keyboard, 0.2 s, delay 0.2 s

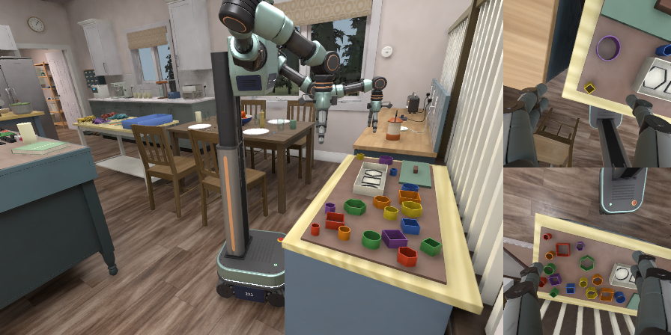R 237 226 878, 0 100 0, 24 0 97, 126, tips 0 -75 146, 12 74 147, -12 74 147. L 665 334 1396, 0 100 0, -29 0 -96, 116, tips 0 67 146, 12 -66 147, -12 -66 147. Base. Camera 534, -2 36 93, 100 5 0

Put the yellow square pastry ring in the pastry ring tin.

L> a10 f20 k1 e8 x27 thumb 0 -4 0 index 0 6 0 middle 0 6 0
